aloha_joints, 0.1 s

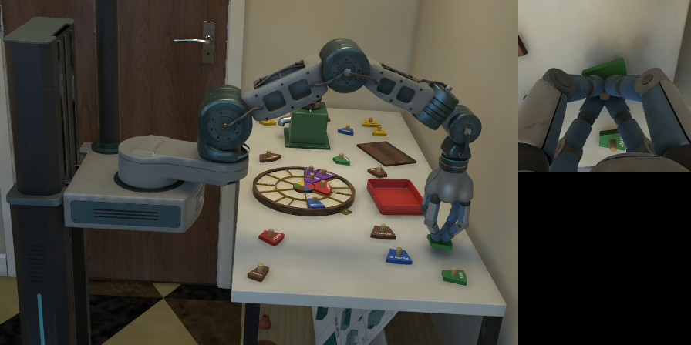R joints 13 -14 55 66 0 59 52, 722 -18 47, 0 0 -100, 65 -76 0, 7, tips 0 -13 157, 13 0 157, 0 13 158, -13 0 157. Torso joints 590. Base. Camera 261 -1421 783, 3 92 -40, 100 0 6
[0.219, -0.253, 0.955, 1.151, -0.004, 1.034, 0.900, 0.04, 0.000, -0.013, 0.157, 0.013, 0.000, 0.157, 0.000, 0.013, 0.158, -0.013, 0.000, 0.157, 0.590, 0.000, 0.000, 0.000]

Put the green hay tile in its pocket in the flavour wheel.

[0.250, -0.351, 0.794, 1.363, -0.004, 0.984, 0.740, 0.00, 0.000, 0.000, 0.151, -0.005, 0.000, 0.147, 0.000, -0.006, 0.146, 0.005, 0.000, 0.147, 0.590, 0.000, 0.000, 0.000]
